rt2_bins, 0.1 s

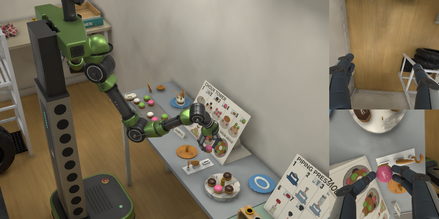R 488 -579 126, 0 1 -100, -98 19 0, 34, tips 0 -26 145, 12 24 147, -12 25 147. L 181 759 57, 0 0 -100, -100 0 0, 126, tips 0 75 145, 12 -74 147, -12 -74 147. Base. Camera -483 -1918 1444, 39 73 -55, 88 -48 -1

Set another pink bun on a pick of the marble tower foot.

0 130 109 127 128 128 119 194 128 128 128 128 128 128 128 128 128 128 128 128 128 128 128 0 128 128 128 128 128 128 128 128 128 128 128 128
